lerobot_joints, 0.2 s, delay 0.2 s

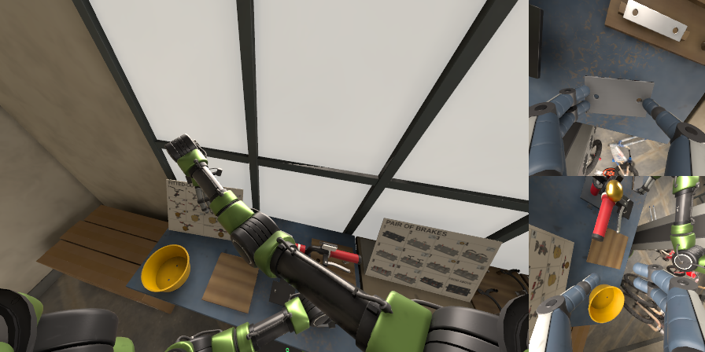R joints -45 60 55 -13 -109 -156, 519 208 1161, -44 -25 -86, -86 -15 49, 46, tips 0 -32 146, 12 31 146, -12 31 146. L joints -69 2 95 15 -59 154, 231 -220 844, 3 -2 -100, -2 -100 2, 73, tips 0 45 145, 12 -45 147, -12 -45 147. Torso joints 693. Base. Camera 116 0 1703, 72 1 -69, 1 -100 0
{"right_j1.pos": -45.0, "right_j2.pos": 60.1, "right_j3.pos": 54.5, "right_j4.pos": -13.4, "right_j5.pos": -109.2, "right_j6.pos": -155.5, "right_grip.pos": 36, "right_thumb_x.pos": 0.0, "right_thumb_y.pos": -32.0, "right_thumb_z.pos": 145.7, "right_index_x.pos": 11.5, "right_index_y.pos": 30.5, "right_index_z.pos": 146.1, "right_middle_x.pos": -11.5, "right_middle_y.pos": 30.7, "right_middle_z.pos": 146.1, "left_j1.pos": -68.6, "left_j2.pos": 1.6, "left_j3.pos": 95.4, "left_j4.pos": 15.3, "left_j5.pos": -58.6, "left_j6.pos": 153.5, "left_grip.pos": 58, "left_thumb_x.pos": 0.0, "left_thumb_y.pos": 45.1, "left_thumb_z.pos": 145.3, "left_index_x.pos": 11.5, "left_index_y.pos": -45.1, "left_index_z.pos": 146.7, "left_middle_x.pos": -11.5, "left_middle_y.pos": -45.2, "left_middle_z.pos": 146.8, "t1.pos": 693.2, "forward.pos": 0.0, "left.pos": 0.0, "turn_left.pos": 0.0}

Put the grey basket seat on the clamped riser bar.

{"right_j1.pos": -45.0, "right_j2.pos": 60.1, "right_j3.pos": 54.5, "right_j4.pos": -13.4, "right_j5.pos": -109.2, "right_j6.pos": -155.5, "right_grip.pos": 36, "right_thumb_x.pos": 0.0, "right_thumb_y.pos": -31.9, "right_thumb_z.pos": 145.8, "right_index_x.pos": 11.5, "right_index_y.pos": 30.1, "right_index_z.pos": 146.0, "right_middle_x.pos": -11.5, "right_middle_y.pos": 30.1, "right_middle_z.pos": 146.0, "left_j1.pos": -55.6, "left_j2.pos": -8.4, "left_j3.pos": 113.6, "left_j4.pos": 25.7, "left_j5.pos": -72.1, "left_j6.pos": 133.7, "left_grip.pos": 46, "left_thumb_x.pos": 0.0, "left_thumb_y.pos": 34.5, "left_thumb_z.pos": 144.5, "left_index_x.pos": 11.5, "left_index_y.pos": -35.6, "left_index_z.pos": 146.4, "left_middle_x.pos": -11.5, "left_middle_y.pos": -34.9, "left_middle_z.pos": 146.3, "t1.pos": 693.3, "forward.pos": 0.0, "left.pos": 0.0, "turn_left.pos": 0.0}
